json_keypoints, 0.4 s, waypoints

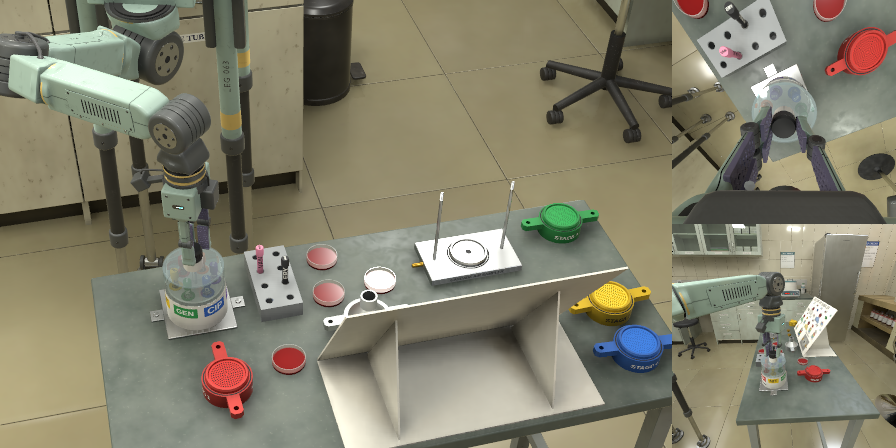R 720 156 149, 0 1 -100, 99 -16 0, 30. Camera 1940 405 1317, -74 -1 -67, -4 100 2
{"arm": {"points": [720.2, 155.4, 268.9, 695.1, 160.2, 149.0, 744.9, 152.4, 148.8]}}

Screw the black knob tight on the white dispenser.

{"arm": {"points": [720.4, 154.9, 268.9, 689.8, 157.7, 149.0, 750.3, 153.8, 148.8]}}
